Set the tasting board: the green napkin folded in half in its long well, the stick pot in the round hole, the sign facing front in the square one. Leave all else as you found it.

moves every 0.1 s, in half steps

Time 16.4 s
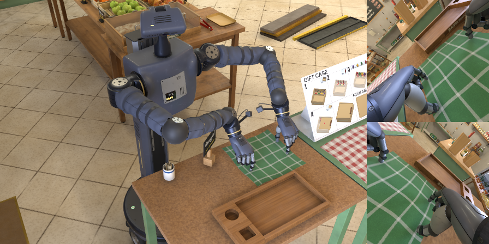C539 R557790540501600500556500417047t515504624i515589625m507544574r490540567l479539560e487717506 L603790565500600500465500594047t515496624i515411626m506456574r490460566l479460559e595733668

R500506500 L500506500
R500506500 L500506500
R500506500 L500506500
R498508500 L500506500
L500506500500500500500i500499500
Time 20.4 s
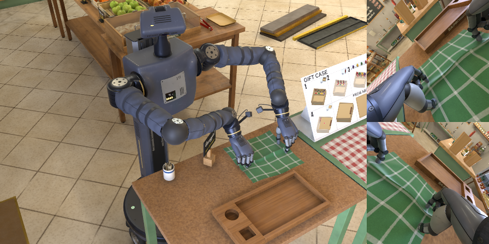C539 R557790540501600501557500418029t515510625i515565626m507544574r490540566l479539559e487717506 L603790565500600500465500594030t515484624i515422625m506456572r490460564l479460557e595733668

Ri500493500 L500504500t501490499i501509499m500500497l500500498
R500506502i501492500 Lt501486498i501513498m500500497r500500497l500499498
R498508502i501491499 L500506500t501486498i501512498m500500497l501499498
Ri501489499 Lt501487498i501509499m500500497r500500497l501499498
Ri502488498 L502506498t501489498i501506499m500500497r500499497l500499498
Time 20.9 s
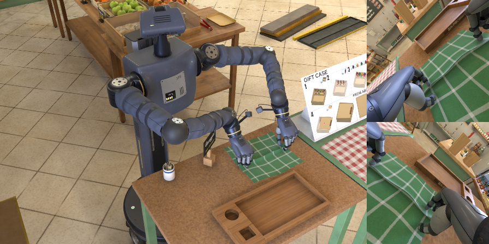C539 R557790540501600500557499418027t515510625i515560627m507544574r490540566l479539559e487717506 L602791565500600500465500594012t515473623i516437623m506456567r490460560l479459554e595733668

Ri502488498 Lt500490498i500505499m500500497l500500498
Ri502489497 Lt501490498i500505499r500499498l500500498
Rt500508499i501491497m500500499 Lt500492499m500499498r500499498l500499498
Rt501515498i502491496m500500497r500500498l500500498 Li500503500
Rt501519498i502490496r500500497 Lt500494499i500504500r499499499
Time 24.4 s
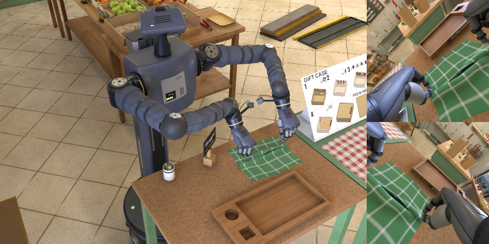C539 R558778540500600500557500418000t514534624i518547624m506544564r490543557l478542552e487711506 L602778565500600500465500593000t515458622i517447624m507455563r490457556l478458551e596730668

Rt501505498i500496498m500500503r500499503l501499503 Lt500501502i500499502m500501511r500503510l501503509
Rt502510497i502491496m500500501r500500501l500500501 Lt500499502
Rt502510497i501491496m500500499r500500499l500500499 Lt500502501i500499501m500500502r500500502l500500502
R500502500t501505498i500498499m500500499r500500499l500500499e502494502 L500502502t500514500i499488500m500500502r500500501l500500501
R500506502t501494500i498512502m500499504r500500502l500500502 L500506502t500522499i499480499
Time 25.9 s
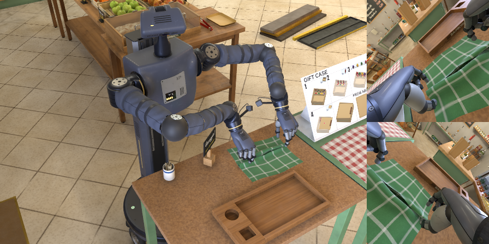C539 R558783540500600500559500419022t515521624i515573625m506544574r490540566l478540559e487713506 L602782567500600500462500593032t515486624i515421625m507456575r490460566l479461560e595730670

R500510502 L498512504
R500514500 L498516504
R500524500 L500524502
R500532500 L500530500
R500526500 L500524500
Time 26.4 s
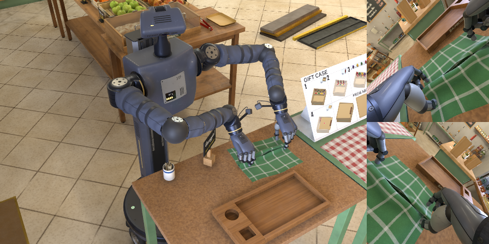C539 R558788540500600500560500420022t515521624i515573625m506544574r490540566l479539559e487717507 L601788568499600500461500592032t515486624i515421625m507456575r490460566l479461560e594732671

L500510500
hold
hold
hold
R498502500 L500502500
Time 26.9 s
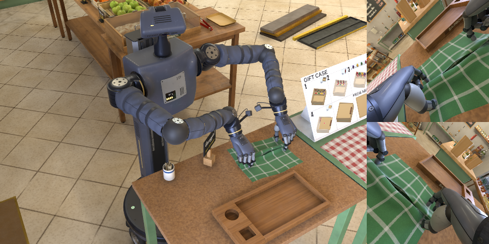C539 R558789540500600500559500420022t515521624i515573625m506544574r490540566l479539559e487717507 L601789568500600500461500592032t515486624i515421625m507456575r490460566l479461560e594732671

R498504500 L500504500
R500504500 L500506500
R500504500 L500506500
R500506500 L500506500
R500506500 L500506500
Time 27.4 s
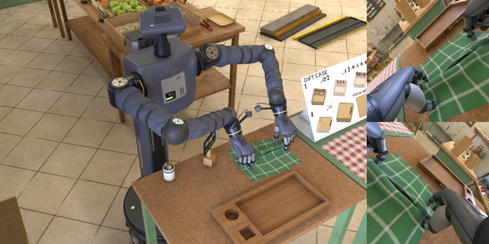C539 R558790540500600500559500420022t515522624i515573625m506544574r490540566l479539559e488718507 L601790568500600499461500592032t515486624i515421625m507456575r490460566l479461560e594732670

R500506500
Ri500499500 L500506500i500500501
Lt500500501
hold
Rt501499500 Li500499500
hold
Rt501496501i500502500 Lt501502500i500497500
Rt501486501i500512500 L500506502t501511500i500487500
Rt501475500i500523500 Lt501523499i501476499
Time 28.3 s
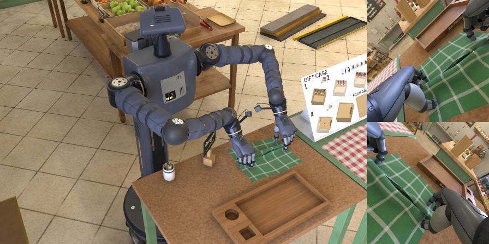C539 R558790540500600500559499420024t515521624i515576625m506544574r490540566l479539559e488718507 L601790568500600500461500592034t515487625i515420626m507456575r490460566l479461560e594732670

R500506500t501472499i500518500 L500506502t501531496i501469496
Rt501473497i500508499 L500506502t500521496i502469492
Rt501481497i500499500 L498502502i502482492
R498504502t500490498i500499500 L498500504i499500500
R498504500t499513502i500492501m500500499r500500499 L498502504t500498501i499508504
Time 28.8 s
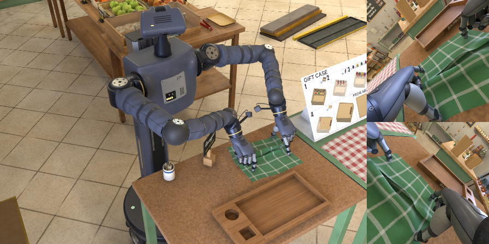C539 R558791540500600499559499420065t516489622i515594625m506544574r490540566l479539559e488718507 L601791569499600500461500592081t515517621i516385619m507456575r490460566l479461560e594732671

Rt500526503i501484501m500500497r500500497l500500498 L498504502t500496502
R500506498502500500500t501533501i502474500 L498504500i500506502
Rt501527500m500500497r500500497l501500497 L498506502t500496501i500504501
Rt501519499i501486499m500500497r500500497 Lt500496501
Rt500516498i500490498m500500497l501501498 L500506502i500503501
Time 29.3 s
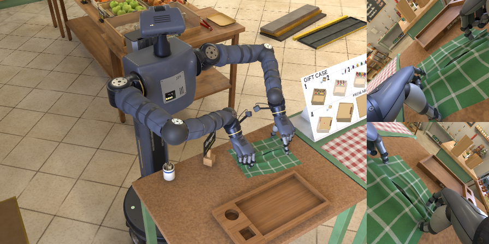C539 R558790540501600500560500420030t515513625i516573626m506544571r490540562l479539556e487718506 L600791569500600500461500592075t514514622i515393623m507456575r490460566l479461560e594732671

R502508494t500512498i499496498m500500497r500500497l500500498 L500506502t501496502
Rt500510499i499499500m500500497l500500498 L500506502t501496502i500504502
Rm500500497r500501498l500500498 L500508502
R502506494t500506500i500502501m500500499l500501499 L500508502t502496501
Rm500500501r500502501l500501501 L500508504
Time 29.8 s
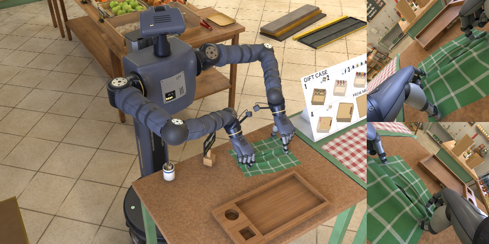C539 R558790540500600501560501420024t515517625i515568625m507544566r490541559l479540553e487718506 L600791570500600500461500592072t514512623i515394624m507456575r490460566l479461560e594731672

R502506494m500500503r500501502l500500502 L500508504
Rm500500504r500500503l500499503 L498508504500498500500t502499501i500503501
R502506494t500506499
Ri499502500m500500503r500499502l501499502 Lt502501500
Rr500500502 Lt503501500
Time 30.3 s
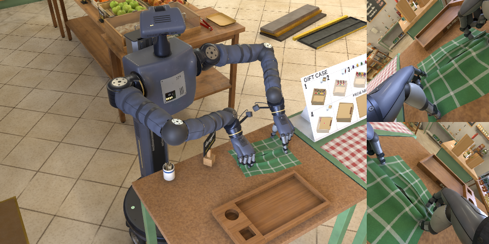C539 R559790540500600501560501420024t515517624i515569625m507544571r490541562l479539557e487718506 L600791570500600500461500592069t514510624i515396624m507456575r490460566l479461560e594731672

Rt500505500m500500502l500500501 Lt503502500
Rr500500502l500500501 Li499500500
Lt504503499
Rm500500501
R500496496l500500501 L500498502i500500499
R500480496498498500500 L500482502t504503499
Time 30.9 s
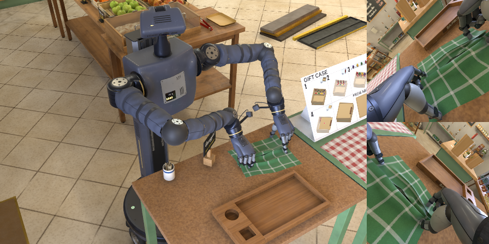C539 R559790539500600501560500420022t515520625i515571625m507544572r491541565l479539558e487718506 L600790570500600500461500592071t517512623i515397625m507456575r490460566l479461560e594731673

R502466496t500498500i500505501m500500502r500500501l500500502 L502466502i500499499
R500462496t500488500i500514501 L500460502t498500500
R498472496498500500500t500509500i500492500 L498470504t497485502i500507500
R501484494t501507499i501492499 L498484506t498481502i500510500
R503494492t501519496i502480496m500500498r499500498l500500498 L499494506t499484501i500510500
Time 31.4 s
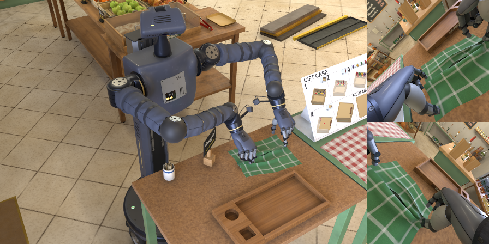C539 R559783538500600499560499420016t515525624i515568625m507544574r490541566l478539560e486714505 L599783572500600500461500592051t515498624i515408626m507456575r490460566l479461560e593728674

R503498492t500505500i500494500m499500500r500500501l501500500 L500498504t500488500i500510500
R501500492t499501501i499498501r500500501 L498498504t500487500i500512500
R501500492t499498502i499500502m500500501l500500501 L498498506t500486500i500511500
R501500492t500503500i500498500 L498500506t500488500i500511500
R503500492t501510498i502489497m500500499r500500499l500500499 L498500506t500491500i500512500
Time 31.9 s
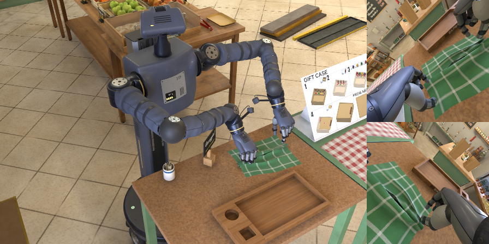C539 R559782536500600499560499420008t515530624i515562626m506544574r490541566l479539560e485714505 L599783573500600500461500592025t515480624i515424626m507456575r490460566l479461560e593727676

R503500492t502521493i504479492m500500497r500500497l501500497 L498500506t500492500i500513500
R501500494t500502499i500497499m500500501r499500500l501500500 L498500506t500491500i501512500
R501500494t499494502i498509503r500500501l500500501 L498500506t500491500i500507500
R501500494m500500502 L498500506t500496500i500504500
R503500492 L498500506
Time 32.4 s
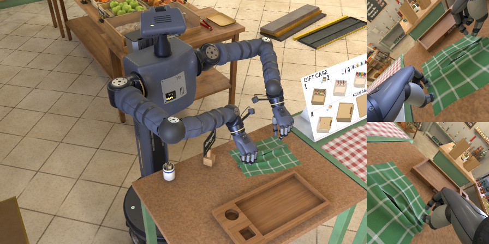C539 R560782534500600499560499420004t515533624i516560625m506544574r490540566l479539560e484714504 L599783574500600500461500592008t515469625i515438626m507456575r490460566l479461560e592726677

R503500492 L498500506t500497499i501506499m500500499l500500499
R501500492e500494500 L499500506t500498500i500501500l501500500
R501500492 L499500506
R501500492 L499502506
R501500492 L498502506i500499500m500500501
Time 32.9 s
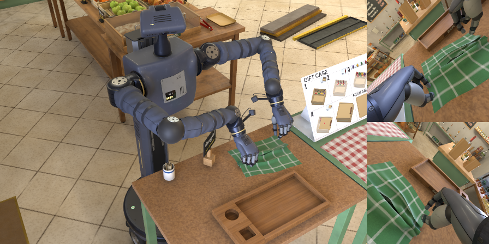C539 R560783532500600499560499420005t515532624i515561625m506544574r490541566l479539560e484713504 L598783576500600500461500592005t515468624i515439626m507456574r490460566l479461560e592724678

R503500492 L498500506
R503500492 L498500506
R501500494 L498500506
R501500494 L498500506
R501504492 L498504506
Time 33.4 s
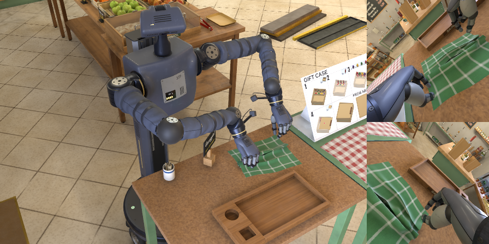C539 R561783530500600499560499420005t515532624i515561625m506544574r490541566l479539560e483713503 L598783577500600500461500592005t515468625i516439626m507456575r490460566l479461560e591723680

R501510490 L497510508
R501516492 L498516506
R500522496 L498522502
R500526500 L500526500
R502526500 L500526500
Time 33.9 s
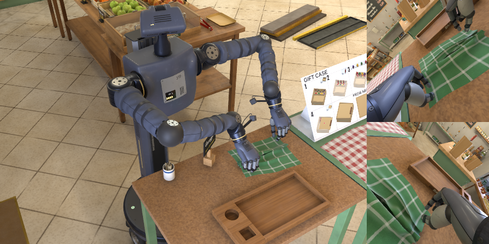C539 R561788529500600499560500420005t515532624i515561625m506544574r490541566l479539560e483716503 L597789578500600500461500592005t515468625i516439626m507456575r490460566l479461560e591723680

R500522500 L500520500
hold
hold
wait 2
R500502500 L500504500i500499500
R500504500
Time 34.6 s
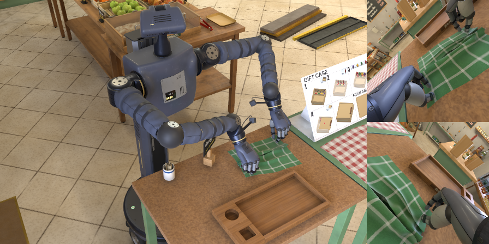C539 R561790529500600499560499420005t515532624i515561625m506544574r490541566l479539560e483718503 L597790578500600500461500592005t515468625i516439625m507456575r490460566l479461560e591724680

hold
L500506500
Li499499500
hold
hold
R502504500
hold
R500506500t501500500
L500504500
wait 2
R507506491 L498504506
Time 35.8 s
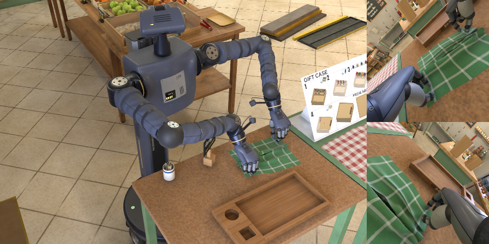C539 R561790529500600499560499420005t514532624i515561625m506544574r490541566l479539560e483719503 L597790578500600500461500592005t515467624i515439625m507456575r490460566l479461560e591724679

R513506483t502499501 L493504513t500500499
R516506479t502501500 L489504515
R516506477t502506499 L489506515t500501500
R518506475t503509498 L491506515
R516506475t502510498 L489506517i500504499
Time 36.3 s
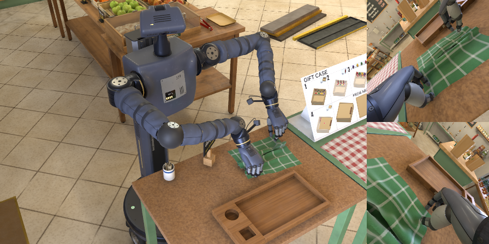C539 R565790524500600500560500420010t515527625i515561625m506544574r490541566l479539560e483719503 L595790582500600499461501592008t515468624i515434626m507456575r490460566l479461560e589721682

R516506477t502510498 L489506517i500506499
R516506477t501510498 L489506517i501507498
R516506477t501509498 L489506517t500497499i501508498m500500499
R516504477 L489504517t501493498i502510497m500500497r500500498l500500498
R516504477 L489504517t502491498i502511497r500500497l500500497
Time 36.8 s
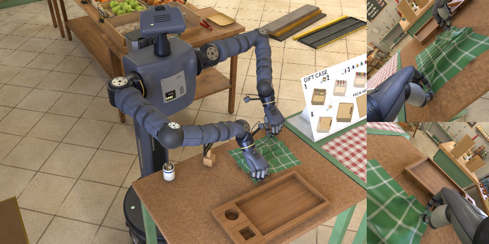C539 R569790519500600500560500420000t516536623i516559625m506544574r490541566l479539560e484720504 L592791586500600500461500592000t515463623i516443624m507456573r490460565l479461559e588717685

R516504479t500504499 L489502515t501492498i501509497m500500497
R509504487t499501500 Lm500500497r500500497l501500497
Rt498496501i499505501 Lt500498499i500503499m500500497r500500497
Rt499495501 Lt501500500i500501500m500500497l501499498
Rt498494501i499506501 Lt500502501i500499501m500500497r500500497l500499498
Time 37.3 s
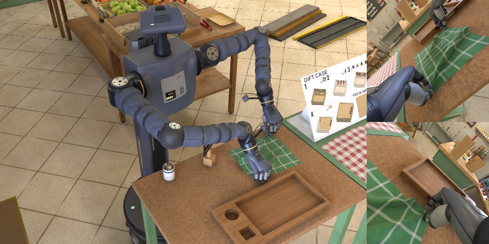C539 R571791517500600499560499420000t516537623i516559625m506544574r490541566l479539560e484721504 L591791588500600500461500592000t515460622i516445623m507456569r490460561l479461555e587715686

Rt498494501 Lt500503501i499498501m500500497r500499498
Rt498494501i499506501 Lt500503501m500500499r500498500
L500502500i499497501m500500502r500499502l500500502
Rt499495501i499504501
Lt500503501m499500503r500501503l500500503
Rt499495502 Li500497501m499500503
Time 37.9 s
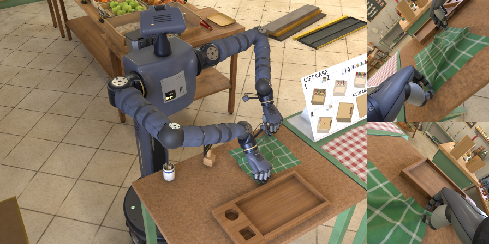C539 R571790517500600499560499420005t515533624i515562625m506544574r490541566l479539560e484720504 L591790588500600500461500592000t515463623i516444624m506456570r490459562l479460556e587715686

Lr500500502l500501502
Rt500497501i500502501 L500500500i499497501m500500502
R500490500t500504499i501494499m500500499r500500499l500500499 L500488500i499497501r500500501
R498474500t500505498i501492498m500500497r500500497l500500497e496478496 L500470500r500500501
R498460504t500499500i500499500m499500500r500500501l501500500e498470496 L502460494t500503501i500497501m500500502r500500502l500500502
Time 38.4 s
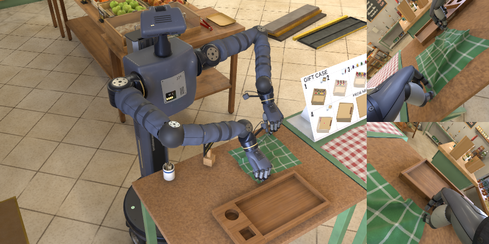C539 R571787517500600499560499420000t515536623i516558625m506544573r490540564l478539558e484719504 L591787588500600500461500592001t515465624i516441625m506456572r490459564l478461558e586714687

R493460509t500495501i499504501m500500501l500500501 L503460490t500504500i500496500
R491470517t500486501i499514501 L507472483502498500500t500512500i499489500
R488488523t500481500i499519500 L512488475t500519500i499481500m500500501
R488498525t500482500i500519500 L514498471500500500500t500524500i499476500
R486502527 L514500471t500520500i500480500
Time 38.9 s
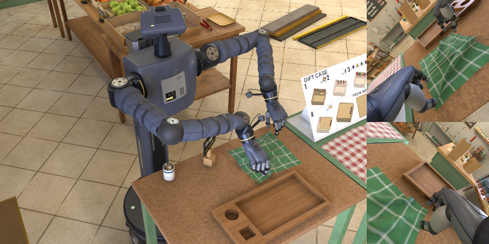C539 R568782522500600499560499420032t515515625i515580626m506544574r490540566l478539560e484715503 L594782582500600500460499592036t515488624i515418626m506456574r490459566l478461560e588718684

R484500529 L514500473
R486500529 L512500473
R486500529 L512500473
R486502527e506496504 L514500473
R486502527e506496504 L514500471
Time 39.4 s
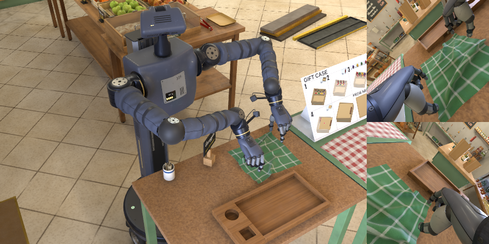C539 R564782529500600499560499420036t515512625i515582626m506544574r490540567l478539560e484715504 L597782576499600500460500592048t515496624i515411626m506456574r490459566l478461560e592725678

R486500529e506498504 L514502471
R486502529 L514502473
R486502529 L514500473
R486500527 L512500473
R486500525 L510500473
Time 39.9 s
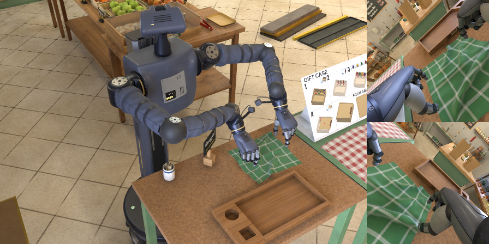C539 R560782537500600499560499420036t515511625i515582626m506544574r490540567l478539560e486715505 L601782567500600500460500592048t515496624i515411626m506456574r490459566l478461560e594730671

R489500515 L507500483
R495500508
hold
hold
R497500512t500504500i500498500e506494504 Le500502500
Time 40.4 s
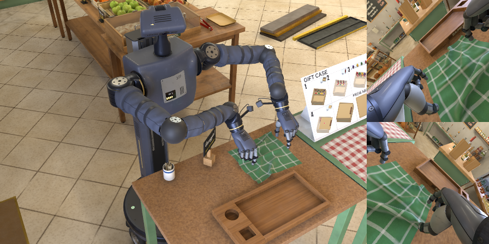C539 R559782539500600499560499420036t515512625i515582626m506544574r490540567l478539560e486715505 L602782566500600500460500592048t515496624i515411626m506456574r490459566l478461560e595732669

R494500524t500512500i500490500e509492509
R494500530t500513500i500489500e515502509 Le502498500
R494500530t500511500i500488500e511518509
R494500530502500500500t500503499i500494499r500500499e509532509
R492504529t501513497i502484496m500500498r500500498l501500498e505542506
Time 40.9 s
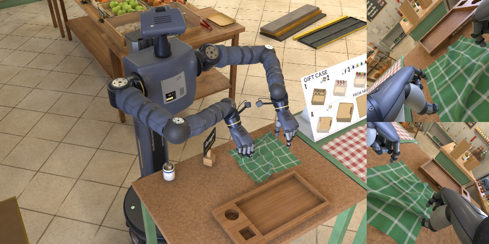C539 R557783547500600500560500420015t515525624i515568625m506544574r490540566l478539560e489718508 L602782566500600500460500592048t515496624i515411626m506456574r490459566l478461560e595732669

R494502530t500501500i500497500m499500500r499500500l501500500e507546511
R494502530t501510498i501489498m500500499r500500499l500500499e507546513
R494504530t500497501i499504501m500500501r500500501l500500501e507542513
R494506528e507542515
R494516520m500500501e503546514
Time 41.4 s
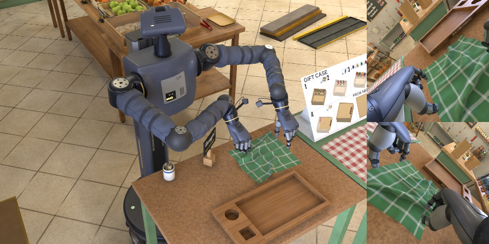C539 R556784554500600500560500420009t516529624i516564625m506544574r490540566l479539559e490729511 L602782566500600500460500592048t515496624i515411626m506456574r490459566l478461560e595732669

R497524512i499503501e501538512
R498530506e497538510
R500528502e491546507
R500518500
hold
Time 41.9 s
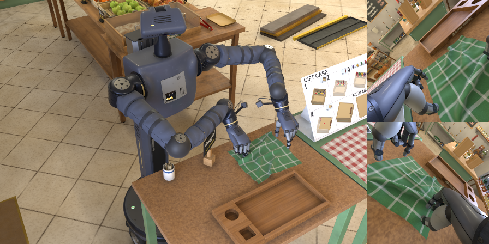C539 R555790555500600500560500420011t515528624i515566626m506544574r490540566l479539559e489740513 L602782566500600500460500592048t515496624i515411626m506456574r490459566l478461560e595732669

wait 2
R498500500
R498504500
hold
R500504500
hold
R500504500
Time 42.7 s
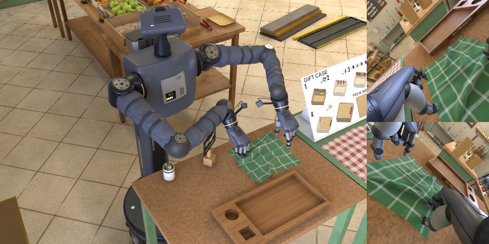C539 R555790555500600500560500420011t515528624i515565625m506544574r490540566l479539559e489740513 L602782566500600500460500592048t515496624i515411626m506456574r490459566l478461560e595732669

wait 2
R493504507
R487504515t499500500
R480504518
R478504518i501496499
R480504520i500495499
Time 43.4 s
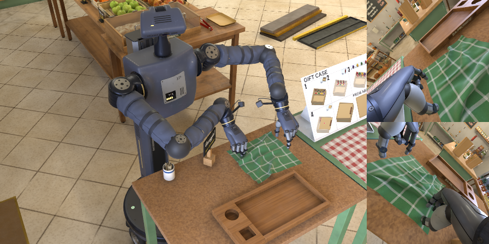C539 R552790558501600500560500420013t515528624i515569626m506544574r490540566l479539560e489741513 L602782566500600500460500592048t515496624i515411626m506456574r490459566l478461560e595732669

R482504519i500494499
R487504511i500496499
Rt501504499i501494498m500500499r500500499l500500499
Rt501507499i501492498m500500497r500500497l501500497
hold
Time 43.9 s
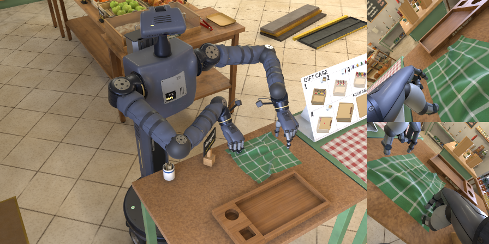C539 R550790561500600500560500420007t515531624i515563624m506543573r490540566l479539559e489742514 L602782566500600500460500592048t515496624i515411626m506456574r490459566l478461560e595732669

Rt501506499i501495499m500500497r500500497
Rt500504499m500500497r500500497l500500497
Rt500502499i500499500m500500497
Rt500499500i500502501m500500497r500500497
Ri499503502r500501498l500501499
R500498500t500498501i499504501m500500499r499501500l500501500
